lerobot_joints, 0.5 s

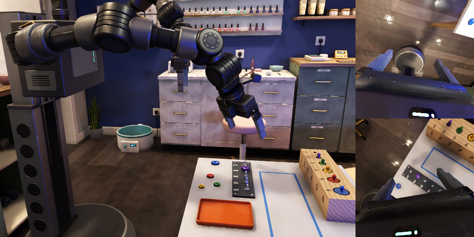R joints 101 24 -125 52 -40 30 -91, 764 -270 895, 34 33 -88, 71 -70 1, 110. L joints 128 -4 -132 92 -43 37 -172, 527 29 969, 0 0 -100, 0 -100 0, 110. Torso joints 654. Camera 713 -1145 1182, -17 94 -28, 99 17 -2
{"right_j1.pos": 101.0, "right_j2.pos": 23.8, "right_j3.pos": -124.5, "right_j4.pos": 52.1, "right_j5.pos": -40.0, "right_j6.pos": 29.9, "right_j7.pos": -90.7, "right_grip.pos": 100, "left_j1.pos": 128.5, "left_j2.pos": -4.3, "left_j3.pos": -132.2, "left_j4.pos": 92.4, "left_j5.pos": -43.1, "left_j6.pos": 36.6, "left_j7.pos": -172.4, "left_grip.pos": 100, "t1.pos": 653.7}

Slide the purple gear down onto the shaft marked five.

{"right_j1.pos": 100.9, "right_j2.pos": 23.8, "right_j3.pos": -124.6, "right_j4.pos": 52.1, "right_j5.pos": -40.0, "right_j6.pos": 29.9, "right_j7.pos": -90.7, "right_grip.pos": 100, "left_j1.pos": 128.4, "left_j2.pos": -4.3, "left_j3.pos": -132.1, "left_j4.pos": 92.6, "left_j5.pos": -43.2, "left_j6.pos": 36.4, "left_j7.pos": -172.3, "left_grip.pos": 100, "t1.pos": 600.5}
